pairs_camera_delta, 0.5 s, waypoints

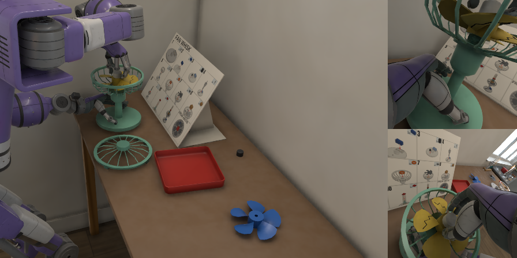R -270 -201 1441, -6 84 53, 85 33 -41, 41, tips 15 19 124, 24 74 125, 7 74 125, -10 40 66. L -278 -62 1526, 83 52 22, -22 66 -72, 96, tips 18 7 123, 21 -106 124, 4 -106 125, -12 -107 122. Base. Camera 822, 7 -84 -53

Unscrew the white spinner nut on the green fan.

R: position x=+1 y=+1 z=+1 rotation rx=+0.1 ry=-1.0 rz=+0.0 grip=-8 thumb thumb_x=+0 thumb_y=+5 thumb_z=+0 index index_x=+0 index_y=-5 index_z=+0 middle middle_x=+0 middle_y=-5 middle_z=+0 ring ring_x=+0 ring_y=+0 ring_z=+0 | L: position x=-1 y=+4 z=+2 rotation rx=+0.0 ry=+0.0 rz=+0.4 thumb thumb_x=-8 thumb_y=-1 thumb_z=+0 middle middle_x=+0 middle_y=+0 middle_z=+0 ring ring_x=-2 ring_y=+2 ring_z=+1 | base forward=+0 left=+0 turn_left=+0.0
